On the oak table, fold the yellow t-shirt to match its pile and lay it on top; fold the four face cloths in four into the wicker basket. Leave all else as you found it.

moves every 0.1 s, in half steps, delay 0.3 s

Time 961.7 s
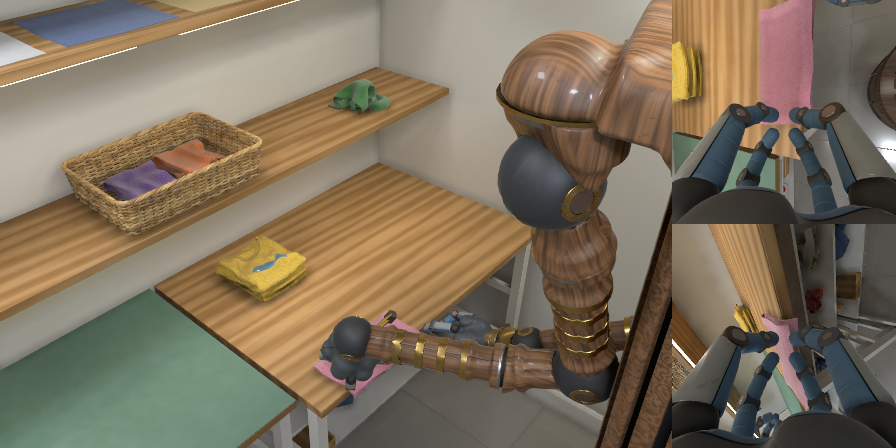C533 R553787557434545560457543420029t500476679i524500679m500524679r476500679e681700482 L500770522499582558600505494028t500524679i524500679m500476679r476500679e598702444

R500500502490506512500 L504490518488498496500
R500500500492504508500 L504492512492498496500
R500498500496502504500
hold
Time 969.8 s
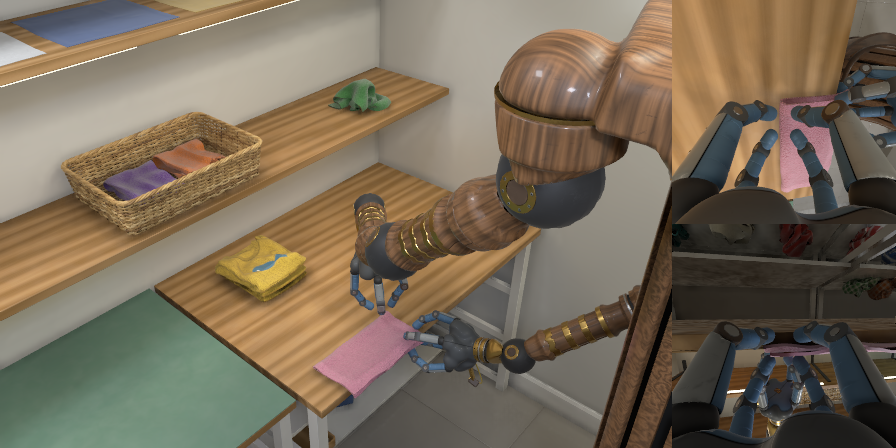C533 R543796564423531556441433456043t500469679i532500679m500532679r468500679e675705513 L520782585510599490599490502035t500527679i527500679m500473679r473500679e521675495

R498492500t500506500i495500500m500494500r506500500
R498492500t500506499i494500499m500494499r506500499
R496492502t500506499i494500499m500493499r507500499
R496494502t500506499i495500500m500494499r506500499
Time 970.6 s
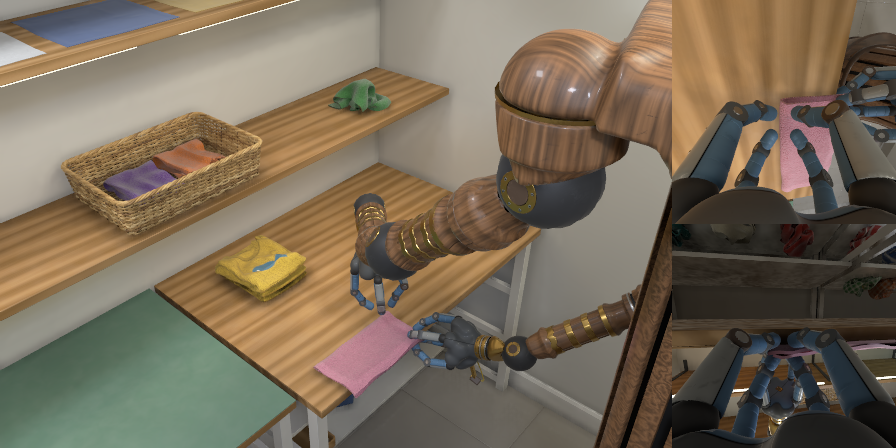C533 R544795565423532556440433456019t500480679i521500679m500519679r481500679e676705512 L521782585510599490599490502035t500527679i527500679m500473679r473500679e521675495

R494494504t500508499m500493498r506500499
Ri491501498m500496497r503499498
Rt500509498i490502498
Rt500506497i494501497m501493497r507498497
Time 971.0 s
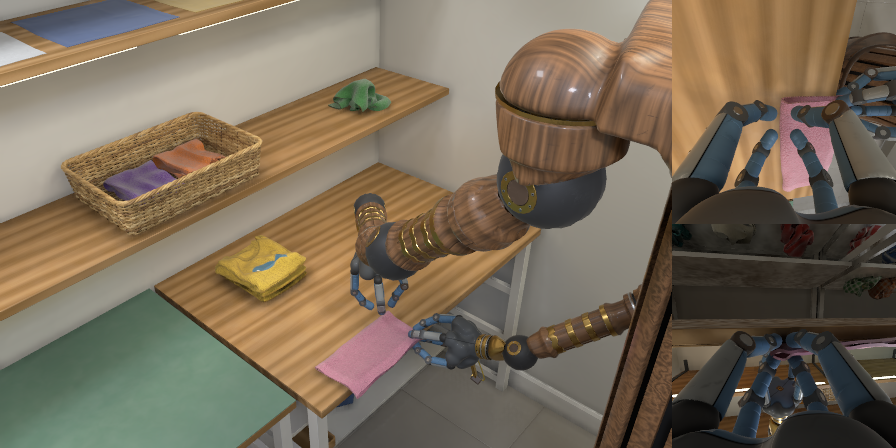C533 R544794565423532556440433457014t500482680i518499681m500516681r484501681e677705512 L521782585510599490599490502035t500527679i527500679m500473679r473500679e521674495

R490492504t500517490i478501486m502476487r524498487
Rt500528481i463501472m503460473r540498473
Rt500535474i454503461m503453461r549498460
Rr547497461
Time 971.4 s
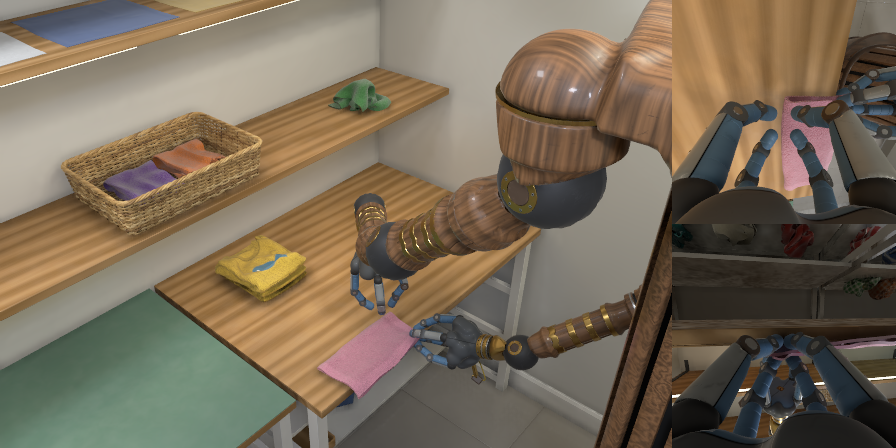C533 R545794565424532556440433457012t500485682i514499681m497516681r484502681e677705512 L521782585510599490599490502035t500527679i527500679m500473679r473500679e521674495

Rt500530479i461504468m503460468r543497467
Rt500527483i465504474m503464474r538497473
Rt500523486i470504479m503469479r533497478
Rt500519488i475504483m503474483r528497482
Rt500516491i480504488m503479488r523497487 L500500498t500502500i503500500m500497500r497500500
Rt500512494i486504492m503485492r517497491 L500504498
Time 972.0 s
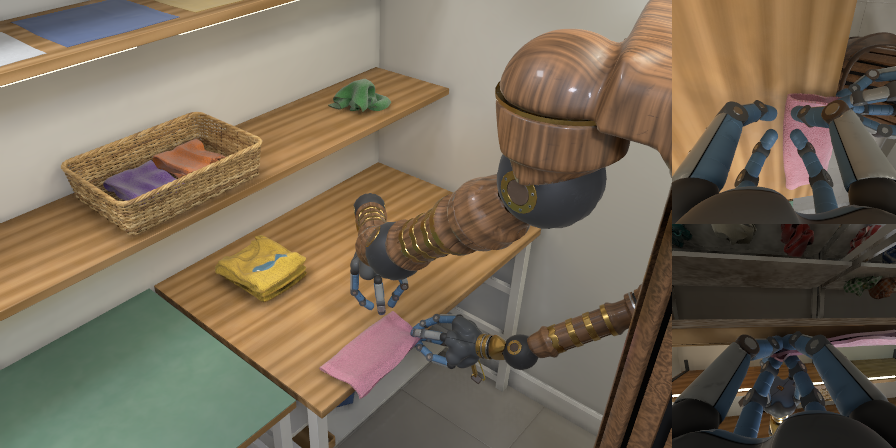C533 R545794565423532556440432457006t500487680i512496680m497512679r487503680e677705512 L521782585510599490599490502035t500527679i527500679m500473679r473500679e521674495

Rt500509496i490504495m503490495r512497494 L500506496t500502500i502500500
L500510496r499500500
R494496504 L502512496
L502512496
L500514496
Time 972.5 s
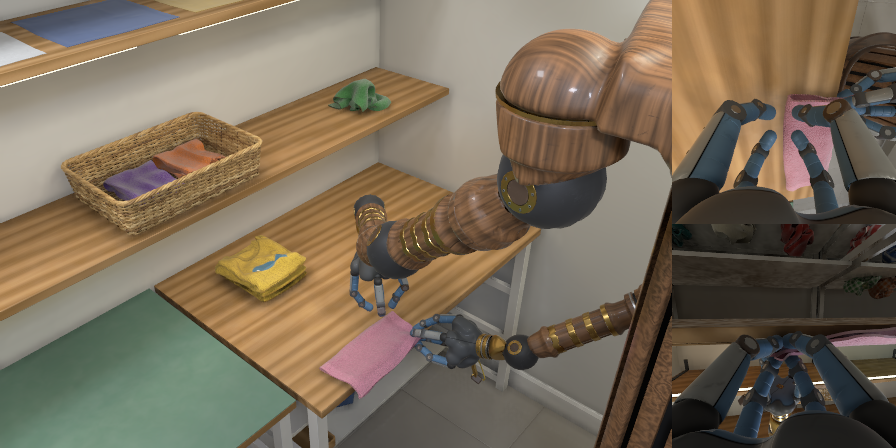C533 R545794565423532556440433457007t500486681i513496680m497513680r486503681e677705512 L521784585510599490599490502040t500529679i530500679m500470679r470500679e521674495

R494496502m503488494 L500514496
L500514496
R496496502 L502512496
L502510496
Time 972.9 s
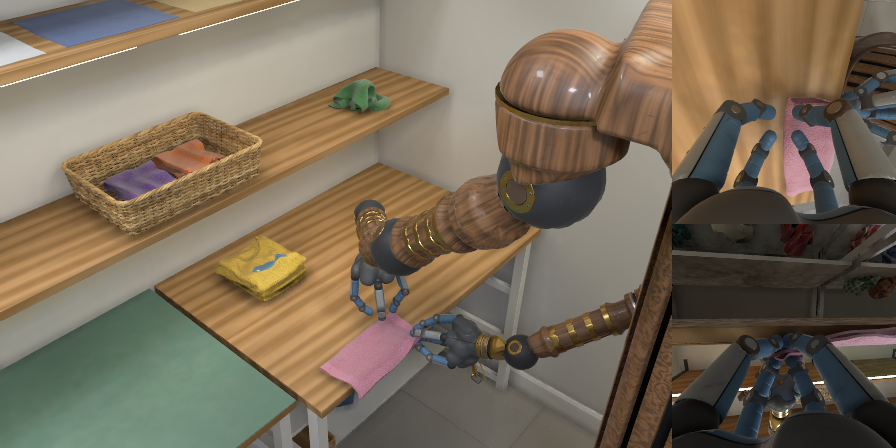C533 R545794565423532556440433456007t500486681i514496681m497513680r486503681e677705512 L521787585510599490599490502040t500530679i530500679m500470679r470500679e523674497

Rr513497493 L500508496
L500506496
hold
hold
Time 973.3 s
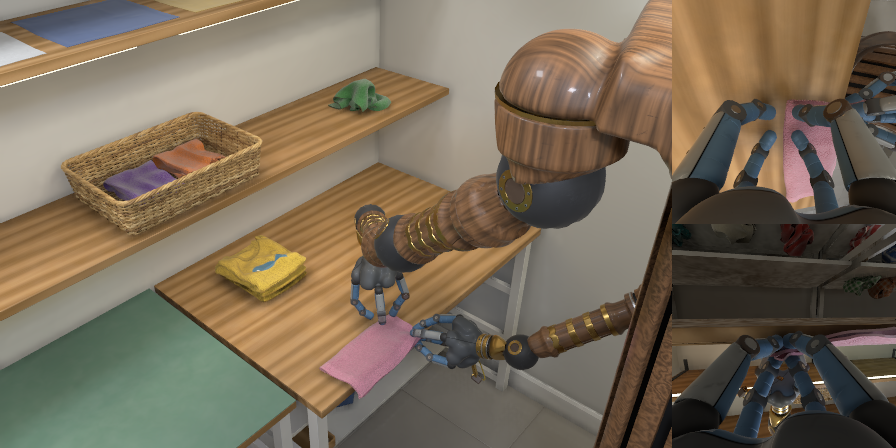C533 R545794565423532556440432456008t500486681i514496681m497513680r486503681e678705512 L521790584510599490599490502040t500530679i530500679m500470679r470500679e525673499

L502496496
L504492496
L506490496
L508492496
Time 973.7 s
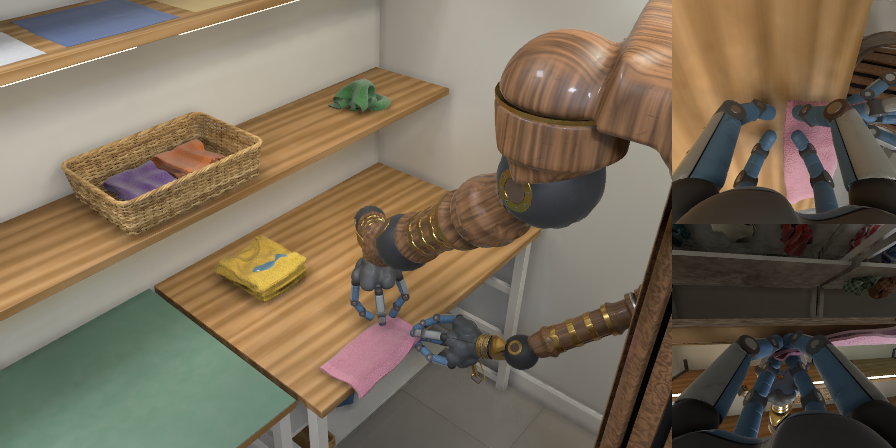C533 R545794565423532556441432456008t500486681i514496681m497513680r486503681e678705512 L521791584510599490599490502040t500530679i530500679m500470679r470500679e526673499

L510494494
L512496492
L510500494
L508504496
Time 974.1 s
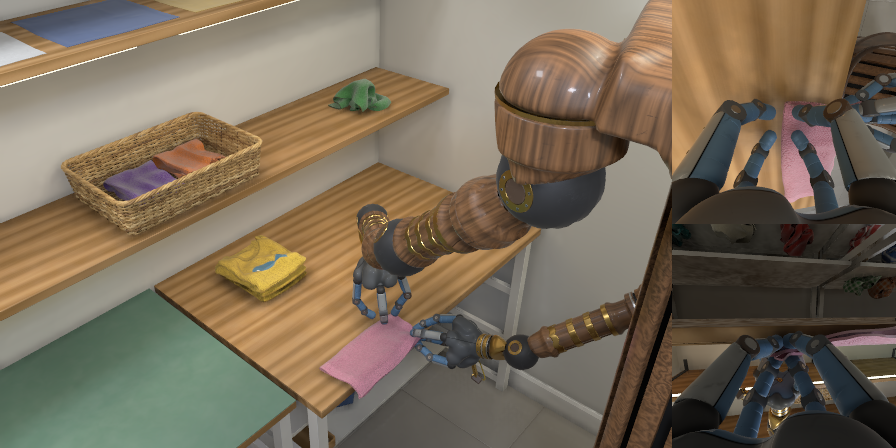C533 R545794565423532556441432456008t500486681i514496681m497513680r486503681e678705512 L523789584510599490599490502040t500530679i530500679m500470679r470500679e525674497

L506506498
L502506498
L500502498
hold
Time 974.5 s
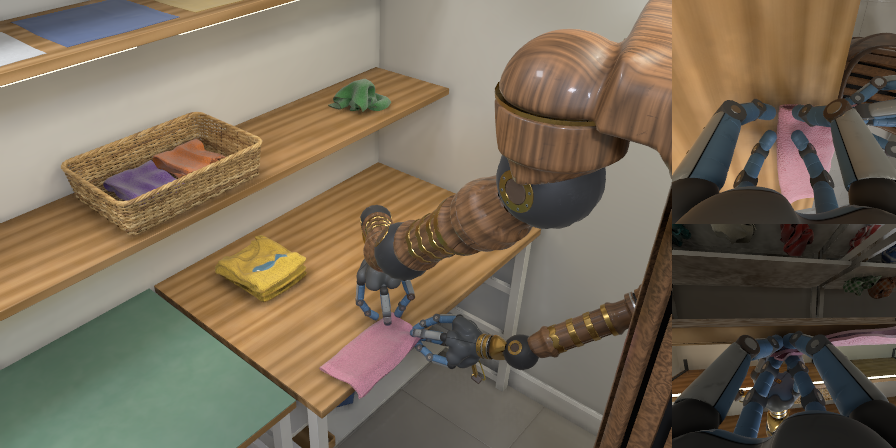C533 R545794565423532556441432456008t500486681i514496681m497513680r486503681e678705512 L525790584510599490599490502040t500530679i530500679m500470679r470500679e525675496

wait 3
L500500496
hold
hold
L500500494t500497500i497500500m500502500r502500500
L502500494t500495500i495500500m500504500r505500500
L504500494t500495500i495500500m500504500
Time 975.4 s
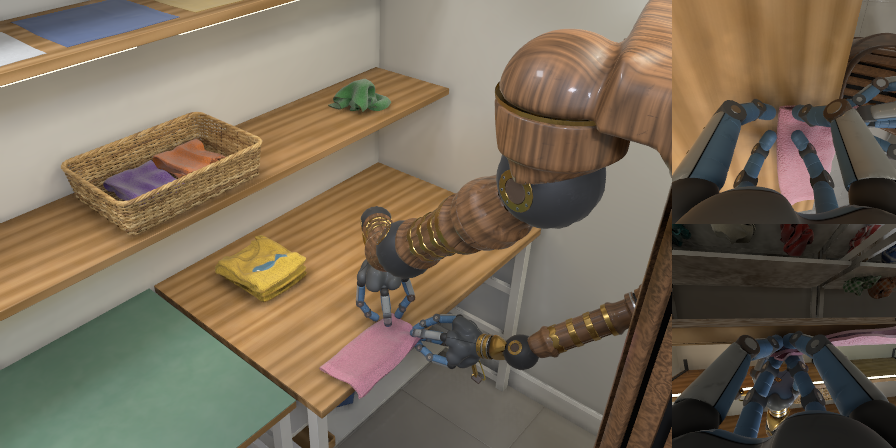C533 R545794565423532556441432456008t500486681i514496681m497513680r486503681e678705512 L525791584510599490599490502040t500530679i530500679m500470679r470500679e526675497

L504500494t500495500i495500500m500505500r505500500
L502500494t500495500i495500500m500505500r505500500
L502500494t500495500i495500500m500505500r505501500
L504500494t500494500i494500500m500505500r505501500
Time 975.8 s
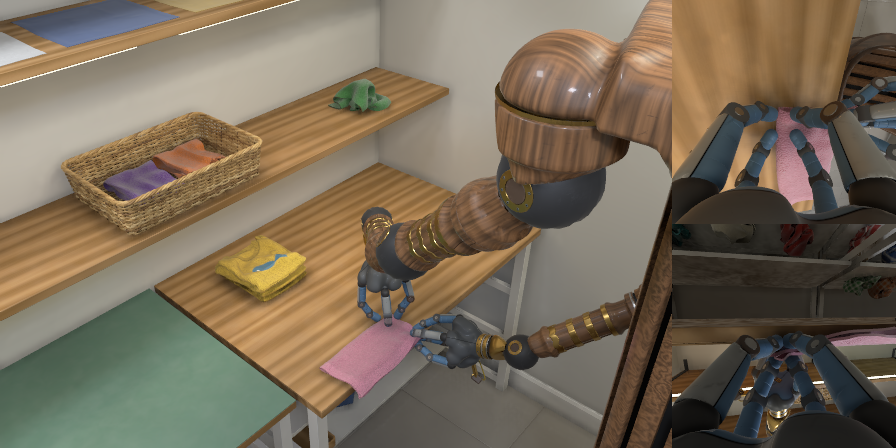C533 R545794565423532556441432456008t500486681i514496681m497513680r486503681e678705512 L525791583510599490599490502032t500525679i525500679m500473679r474500679e526676496

L504500492t500494500i494500500m500506500r506501500
L504502492t500494499i493500499m499506499r506501499e494500498
Lt500493499i493500499m499507499r507501499
L502502494t500498499i493500499m499507499r503502499
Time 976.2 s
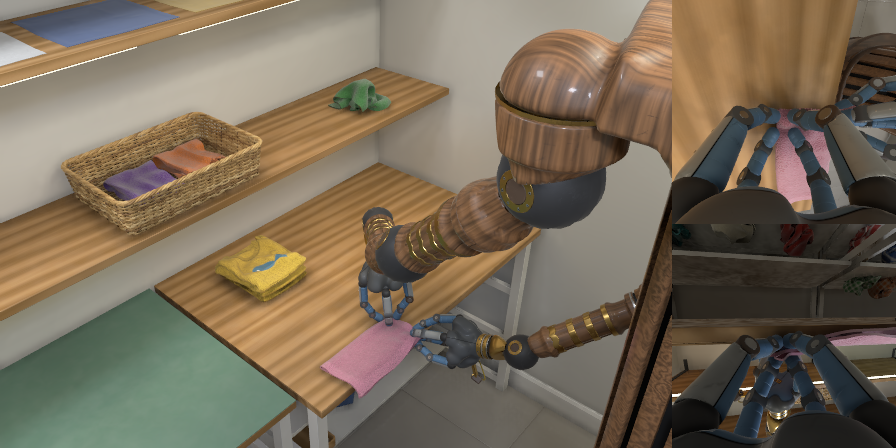C533 R545794565423532556441432456008t500486681i514496681m497513680r486503681e678705512 L526791583510599490599490502023t500520680i520500680m501478679r478499680e526676495

L504504492i493500499m499507499
Li493500499m499507499
L504504492i492500499m500505499
Li491500500m500502498
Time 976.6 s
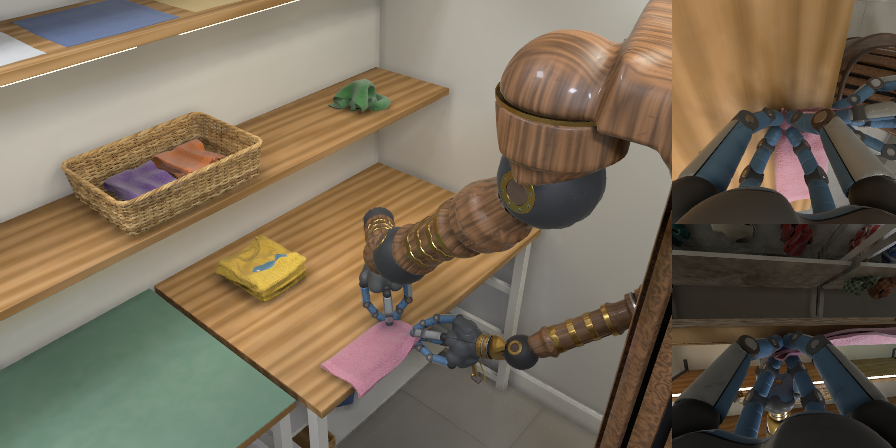C533 R545794565423532556441432456008t500486681i514496681m497513680r486503681e678705512 L526791582510599490600490502014t500516680i514500680m500483680r480498680e524677494

Li491500500
Lt500492496i487499493m500512494r511501495
Lt500481489i473499478m500529482r527501483
Lt500473481i460499462m500541469r541501470
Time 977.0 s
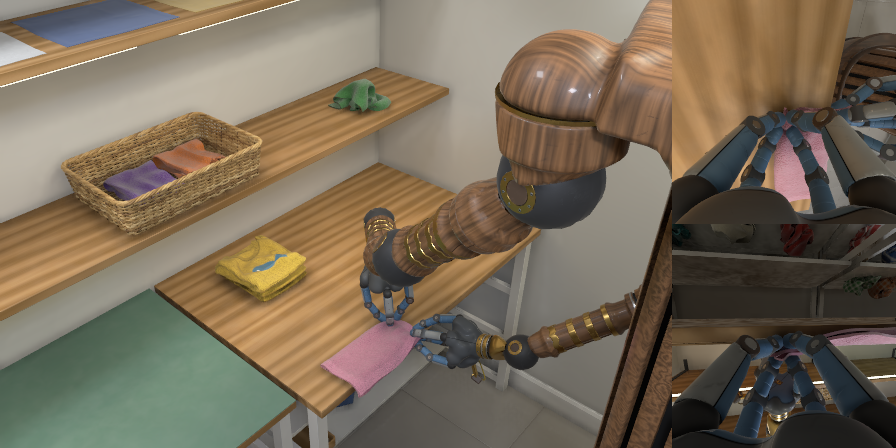C533 R545794565423532556441432456008t500486681i514496681m497513680r486503681e678705512 L526791582510599490600490502014t500518680i509501682m500484680r481499680e524677494

Lt500472480i457499459m500541466r543501466
Lr541501467
hold
Lt500474481
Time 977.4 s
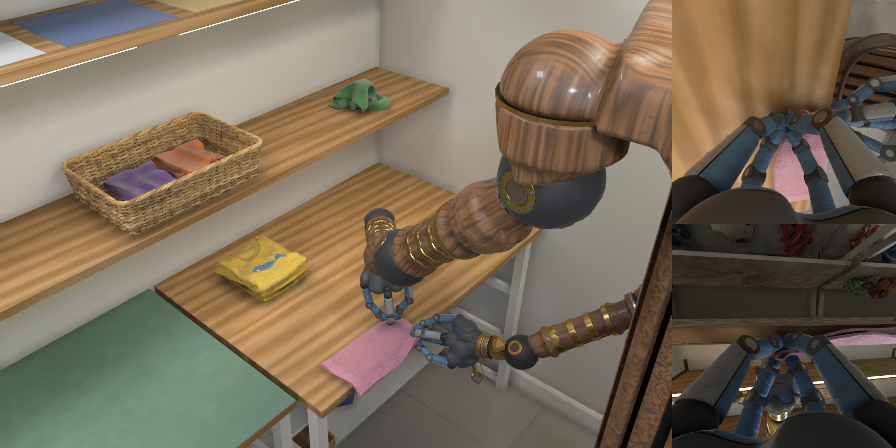C533 R545794565423532556441432456008t500486681i514496681m497513680r486503681e678705512 L527791582510599490599490502002t500512677i507502679m500491677r485499678e524677494

hold
R496492502504498500500 L500500494500502500500
R496486500508496496500e500500490 L500492494502508500500
R494482498512496492500t500510495i488504493r514497493 L498486492502514498500
R494480494514494490500t500511494i487504492m503486493r515497492 L498484492502516498500
R496482492514492490500i486503492m503485492r517497491 L496482494502518498500
R498482494514494490500t500512493i484503491m503484491r518497490 L496480494502520498500
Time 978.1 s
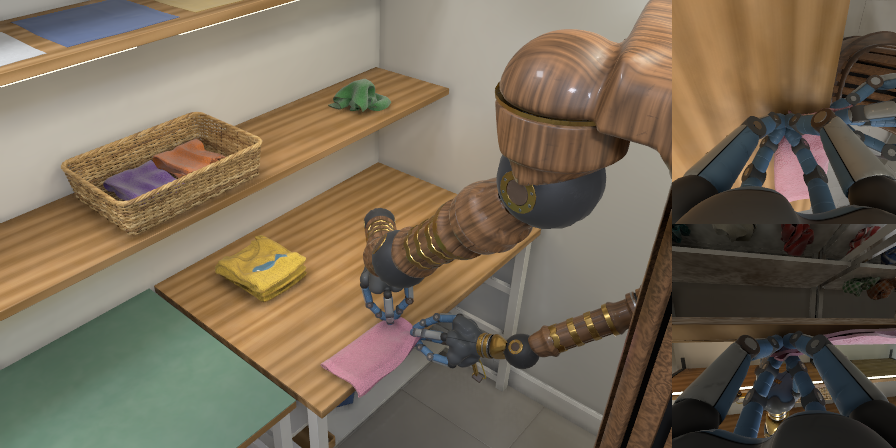C533 R545793565423531555440434454007t500486681i514496681m497513680r486503681e678705511 L527790581510599491599490499001t500512676i507501680m501491677r486499677e523678492

R496480492514492490500t500513492i483503490m503483490r519497489 L496480494502520498500
R496480490514492488500t500514492i482503489m503482489r520497488 L494480492502520498500
R496480490516492488500t500515492i481503489m503481489r521497488 L494480490502522498500
R494480490518492488500t500516491i480503488m503480488r523497487 L494480490502524498500
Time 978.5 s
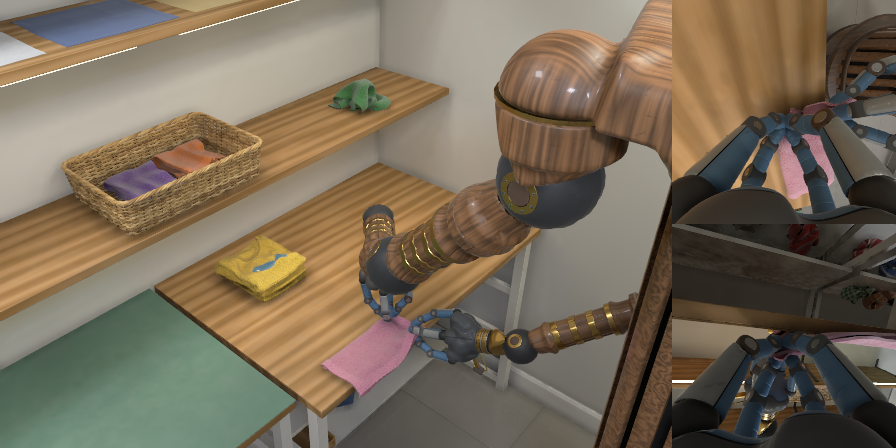C533 R544789564423532555438444445007t500486681i514497680m497513680r486503681e680704508 L526787580510599491598489485001t500512676i507502680m500491677r486499677e521679489

R492478490518490486500i479503487m503479487r524497486 L494480490502524498500
R492478488518490486500t500517490i478503486m503478486r525497485 L490478488502526498500
R494480488516492488500i476503485m503476485r526497484 L492482490502522498500
R496490494t500519489r527498483 L496490494
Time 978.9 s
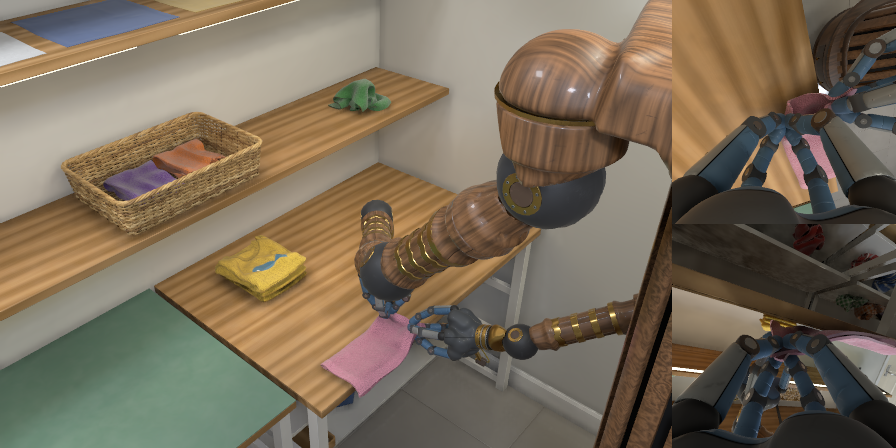C533 R542785563422532554437458435006t500486680i513497680m497512680r486503681e681703504 L525783579510599491594488468001t500512676i507501680m500491677r486500677e518680486

hold
R502500498502500500500i476503485 L500498498500502500500
Rm503476485
L500498498500500500500
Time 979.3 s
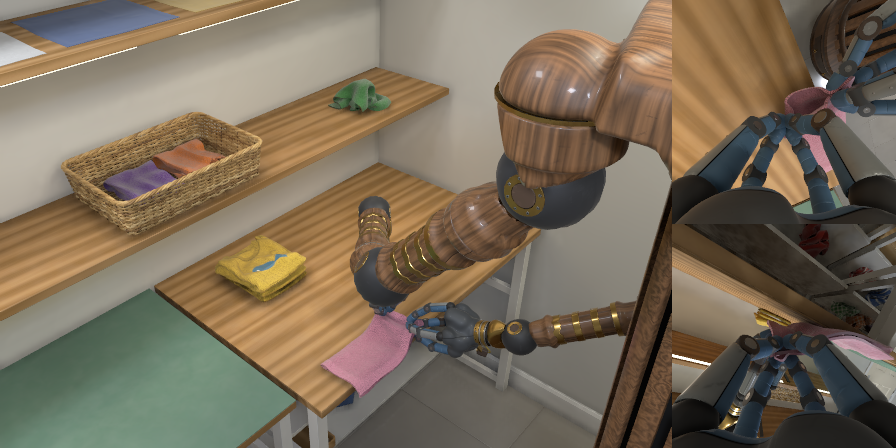C533 R541781561422534553438470428006t500486680i513497680m497512680r486502681e681703500 L523779578510599491588487455001t500512676i507501680m500491677r486500677e515681484

R500498498
R496492496506496496500 L498492494500506498500
R492484490514492490500 L494484490502520498500e484494494
R490480488518490484500 L490480486504528498500e478496488
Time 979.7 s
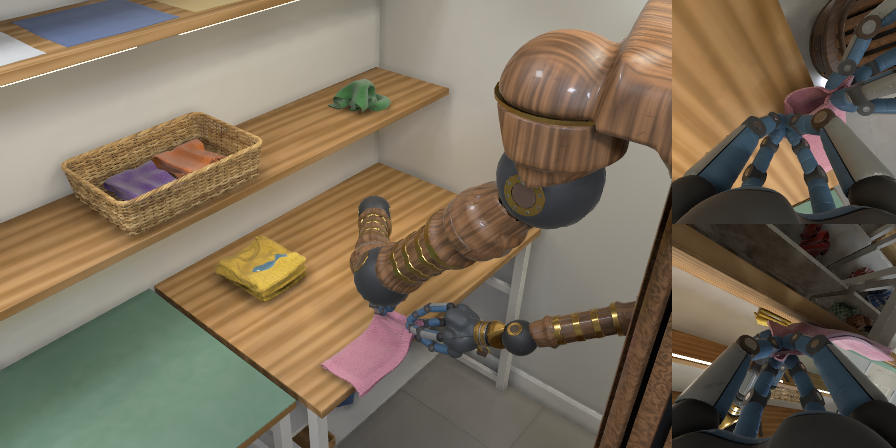C533 R541781561422533553438470428006t500487680i513497680m496512680r486503681e682703500 L523779578510599491588487454001t500512676i507501680m500491677r486500677e515680484

R488478486522488482500 L486478484504530498500
R486478484522488484500t500518489 L486478484502530496500
R486480484522488484500e486500460 L486480484502530496500
R484480484524488484500e482498458 L486480486504532496500
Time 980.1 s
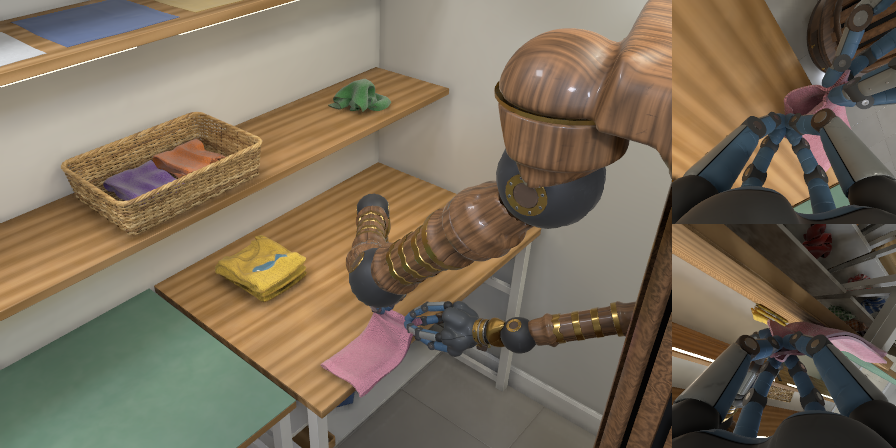C533 R540779560422534552440481423005t500487680i513497680m496512680r486502681e681703497 L522777576510599491581487444000t500512676i507501680m499492677r486500677e512680482

R484480482524486482500e484498466 L484480484504534496500
R484480482524486482500e486498476 L482482482502534498500
R482482480526486482500e492500490 L482484480502534498500
R482484480526486482500t500520488i474503483m504473483r530498481 L482484482504534496500
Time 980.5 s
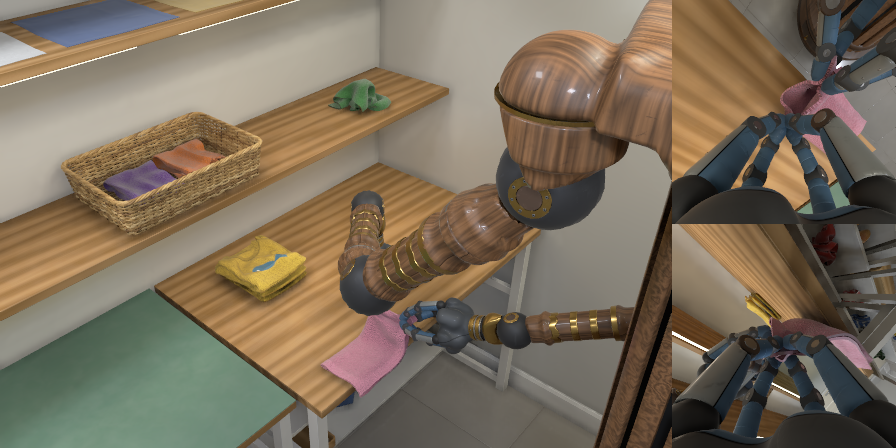C533 R536774557422535551446503416005t500487680i513497680m496512680r486502681e678702488 L518773573510599491565486426000t500512677i507501680m499492676r486500677e508681477

R482486480526484482500t500518489i476502485m504476485r528498483 L482484482504534496500
R482488480526484482500 L480486482502534498500
R482488478526486482500t500521487i472502481m504471481r532498479 L478486480502536498500
R482490478526486482500t500524484i468502477m505467477r537498475 L478488480504536496500
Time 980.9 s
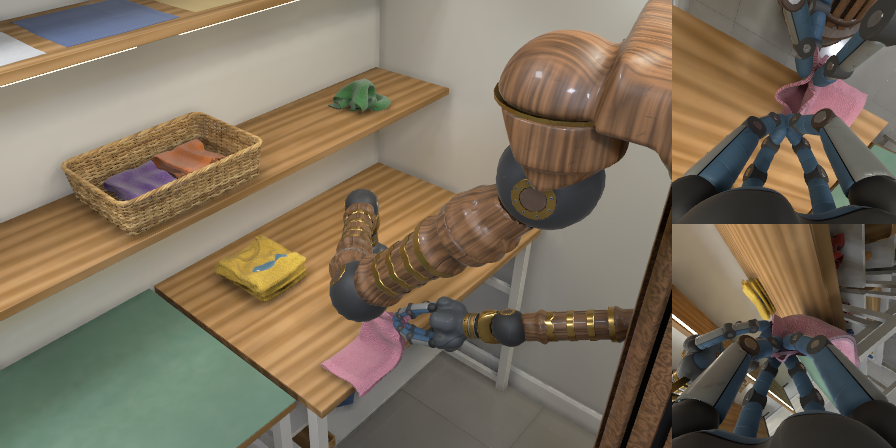C533 R532771553422537550457525413005t500487680i513498680m496512680r485502681e677702486 L515769569510599491543487411000t500512677i507501680m498492676r486501677e504680473

R482490476526484482500t500527482i464502473m505463473r541498471 L478490480504536496500e474488486
R482492476526484482500t500530479i461502468m505460468r544498466 L476492480504536498500
R482496476526484482500t500532477i458502465m505457464r548498462 L476492482504536498500
R484500476526484480500t500534475i456502462m505456461r549499459 L476496482502536498500
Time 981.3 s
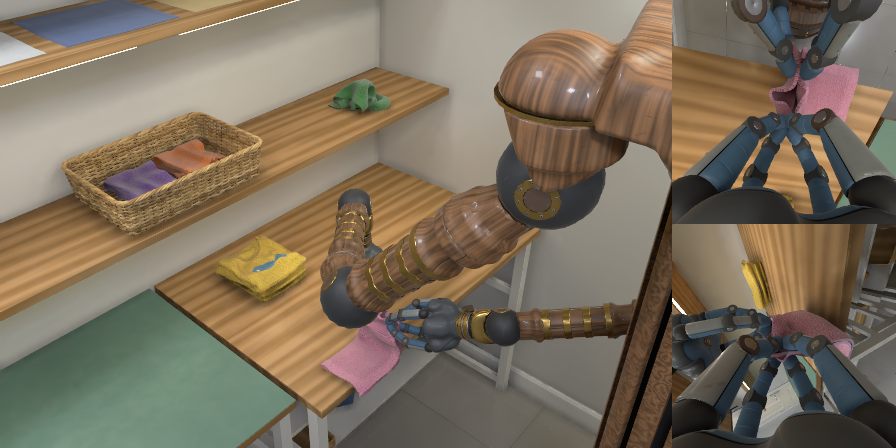C533 R527768549421538548472547417005t500487680i512498680m495511680r485502681e677703492 L511767565510599491517489402000t500512677i507501680m498492676r486501677e500680469

R486500476526484480500m505456462 L474498482502536498500
R486500476526484482500 L474498482504536498500
R488504476526484482500i457502463 L474500482504536498500i457499461
R488506476526484482500m506456462 L474502484504536498500
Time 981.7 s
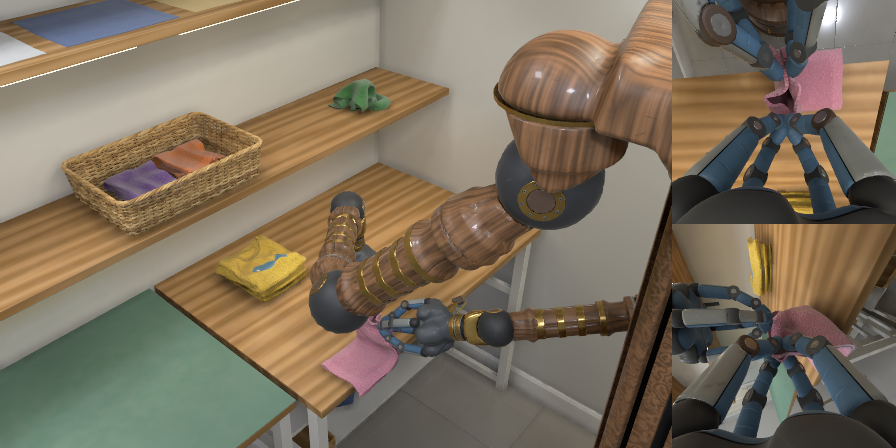C533 R522767544421540546489566426004t500487680i511498679m494511679r485501681e675705497 L506766561510599490490491401000t500512677i507501680m497492676r486502677e495678465

R488506476526484484500 L474502484504534498500
R492508476524484484500 L474504486504534498500e480486492
R492510476524484482500 L474506488504536498500e480484494
R494512478524484482500 L474506490506534498500e484486494
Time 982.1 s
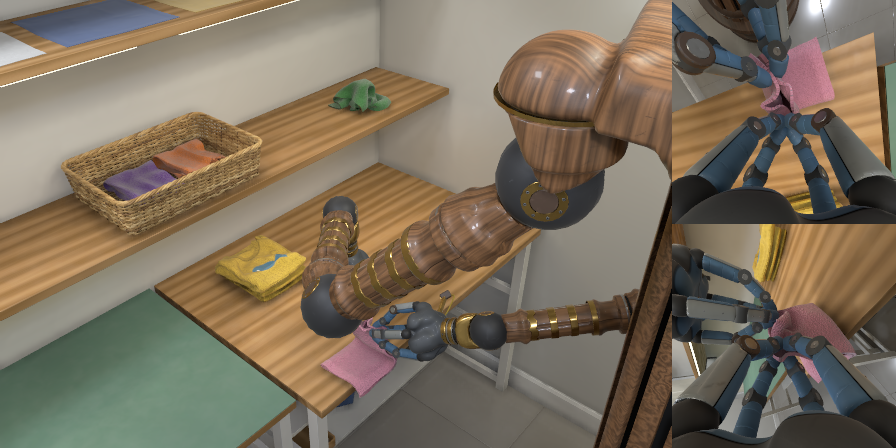C533 R517768541421541545507580440004t500487680i511498679m494511679r485501681e672706501 L502767556510599490463495407000t500512677i507501679m497492676r486502677e492678461

R496514478524484484500 L474508490506534500500
R498514478522484484500 L476508490504534500500
R500516476522486484500 L476510490504532500500
R500516478522486486500 L476510492506530500500
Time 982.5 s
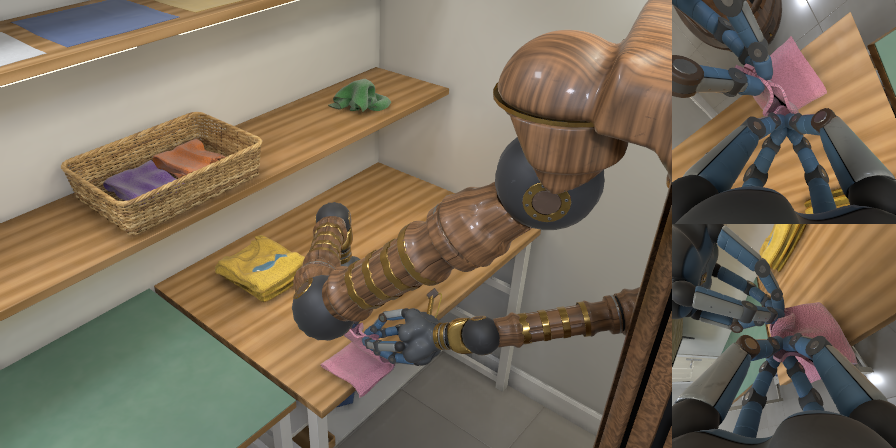C533 R513769537421542544523588458003t500487680i511498679m494511679r485501681e668707504 L499769553511599490441499419000t500512677i506500679m497492676r486502677e489676458

R500516478520484486500 L474510494506530500500
R506512482514488488500 L478506498504524500500
R512506486506494494500
Rt500530478i461502467m507459466r546499463 L500500502m505536469r536495470
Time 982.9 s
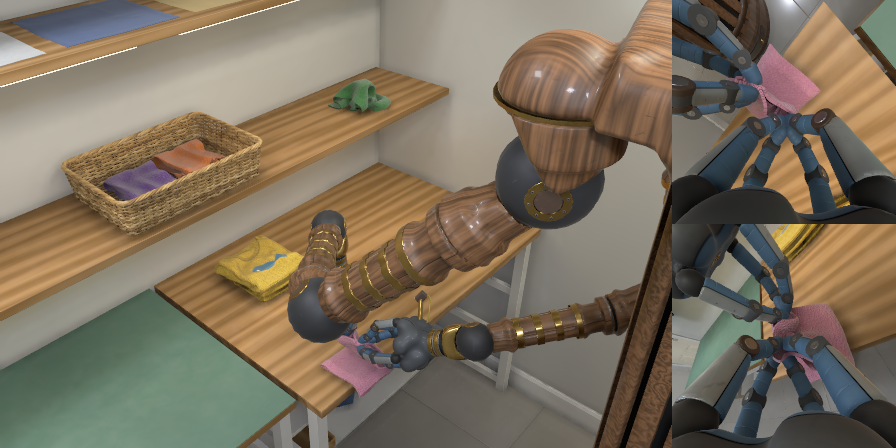C533 R509772535421543543536590477003t500487680i510498679m494511679r485501681e664708505 L496772549511599490424502435000t500512677i506500679m496492676r486502677e487675456

Rt500526482i467502474m507465473r541499470 Lm505536469
Rt500529480i463502470m507461469r545499466 Lt500504504i497501502m505497504r498495503
Rt500532477i459502466m507457465r548499462 Lt500501504i495501501m505499504r500495503
Rt500533475i458502463m507456462r550499459 Li499501499m505501503r502495502
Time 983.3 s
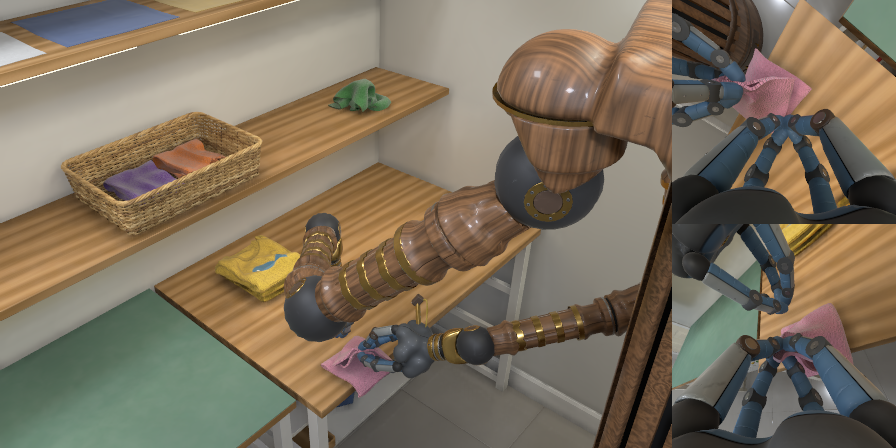C533 R510774532420544541542589485003t500488680i510498679m493511679r485501681e664708506 L493773549511599490418503443000t500510676i506499679m495494675r488505676e486674456

R502500502 L504498500t500495500i497501496r506496500
Lt500493499r508498499
L504498500t500494497i492501494m503509495r508498496
Lt500494497i490501494m502510495r509499495
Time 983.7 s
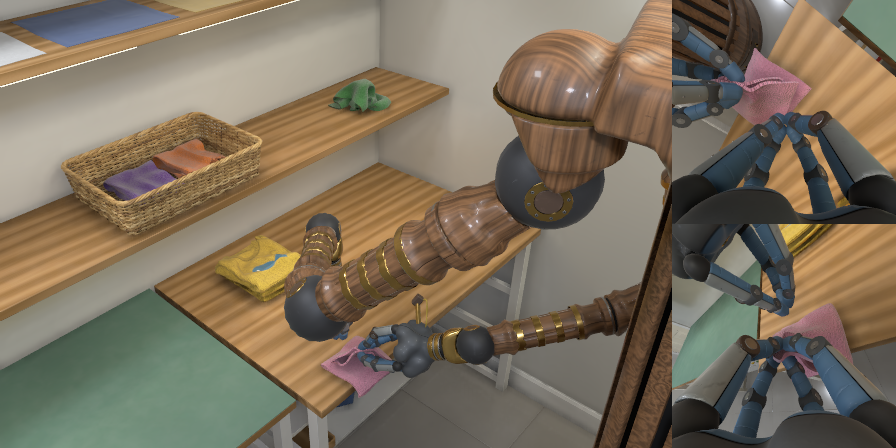C533 R510774532420544541542589484003t500488680i510498679m493511679r485501681e664708506 L493773549510599490418503443003t500513680i509499683m497490681r485502680e486674456

Lm502509495
Lt500494497i491502495m501509495
hold
Lr508498496
R500498502 L500498498500502500500t500496497i493502495m501506496r507498496
R496500504 L496498498500508498500t500503498i501502497m501499497r500498497
R494500508 L490496500500512496500t500511500i509502498m500490498r493499498
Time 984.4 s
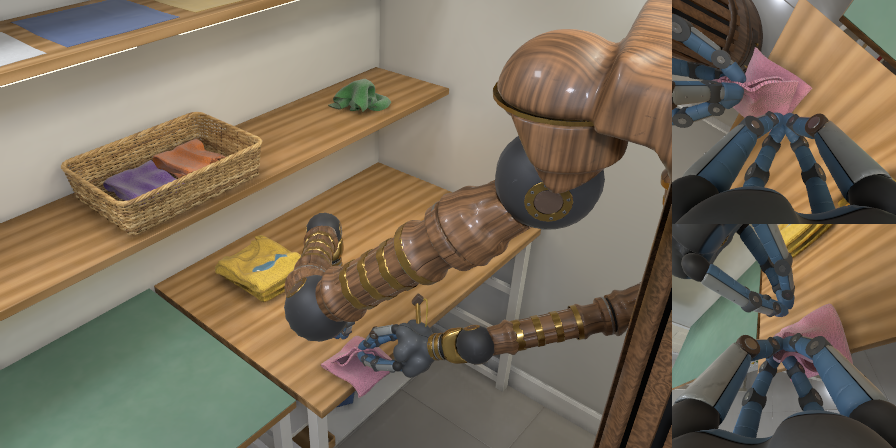C533 R510774533420544541542589484003t500488680i510498679m493511679r485501681e664708506 L493773549510599490418503443001t500510680i511499681m498490681r487501681e486674456

R492500510502500500500 L488496500500514496500t500512500i512502499m500488499r490499499
R492500510 L486496500500516496500t500509500i510501500r492499500
R492502510502500500500 L486496500500518496500t500503499i506500500
R492502510 L484496500500520496500m501498500
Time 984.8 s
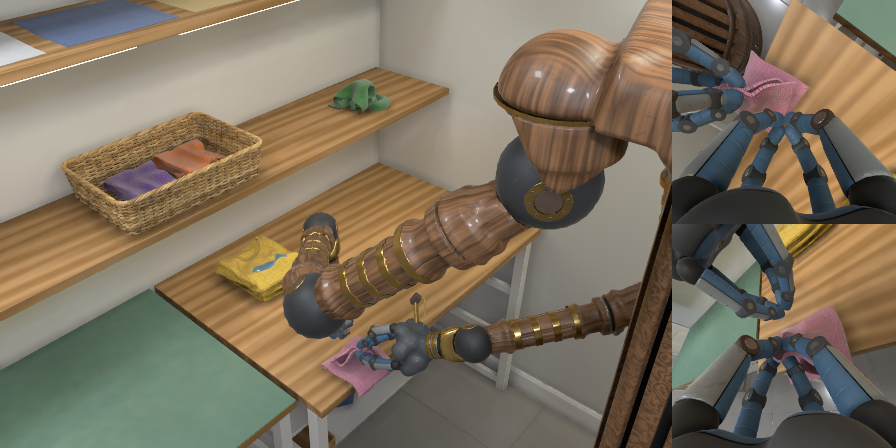C533 R508774534420544541542590485003t500488680i510498679m493511679r485501681e663708506 L492773549512599490414505449012t500517679i515501679m499486678r484500678e486673457

R492504508502500500500 L484496500502522494500
R494504506504500498500 L484496498502522494500i500499500
R496506506504498498500 L484496498500522494500i499499500
R498508504504496498500 L482494500500522496500m501500500
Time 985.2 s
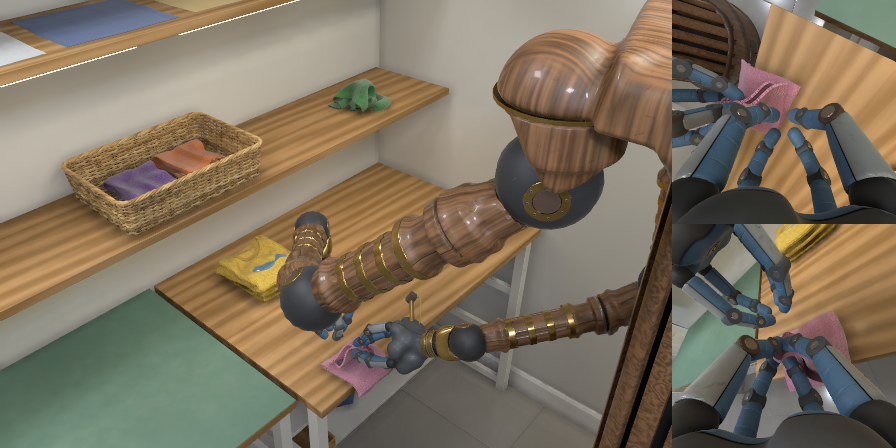C533 R506775536420544542542590486003t500488680i510498679m493511679r485501681e660708506 L488772550514598488408508462025t500522678i523501679m499478679r478500679e484671459

R500508502506496496500t500533476 L482494500500520496500
R500506500506498496500 L486496500500518496500
R500506500506498498500 L488496500500518496500
R500506500506498498500t500530479i461502468m507459467r546499464 L490496498500516496500
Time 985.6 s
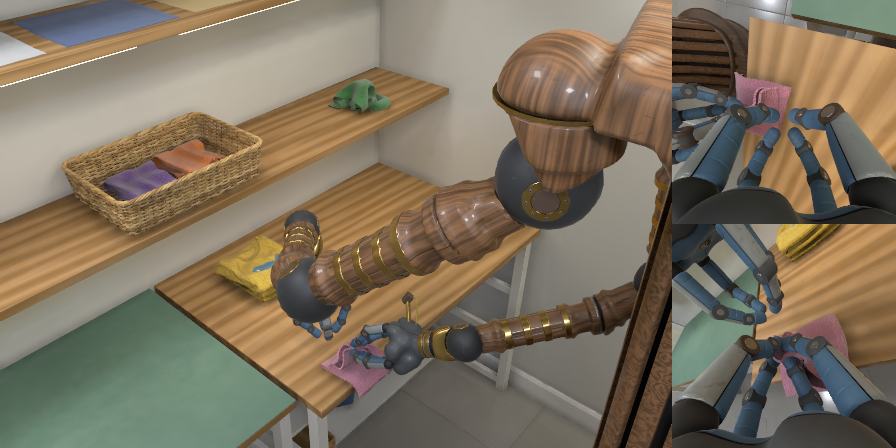C533 R505777538421544542544589489003t500488680i510498679m493511679r485501681e659708507 L484772550516598486403512478025t500522678i522500679m500478679r478500679e483669461

R500506500504498498500t500533476i458501464m507456462r550499459 L490496498500512496500
R500502500504498498500 L492498500500508498500
R502500500 L498498500
hold
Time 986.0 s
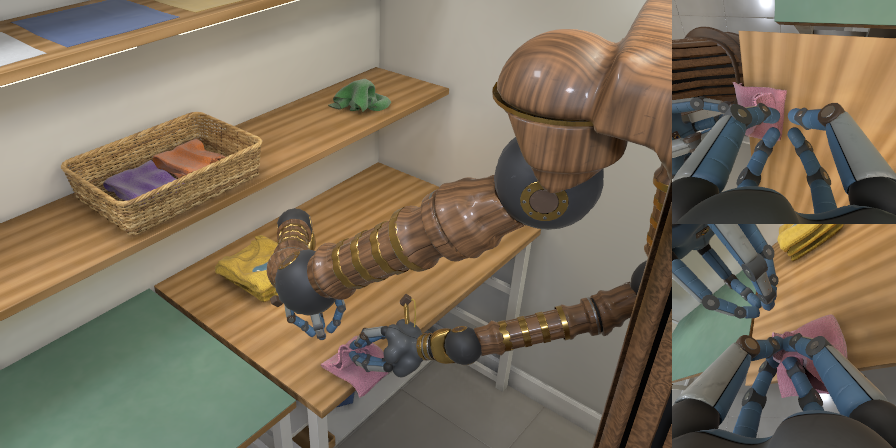C533 R505779538421544543546589494003t500488680i510498679m493511679r485501681e657709507 L481771549517597484402516491025t500522678i522500679m500478679r478500679e483666464

hold
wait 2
R504498496504498498500 L504500498t500505500i505500500m500495500r495500500
R506498492506496496500 L506504496
R508498486508496496500 L508506494
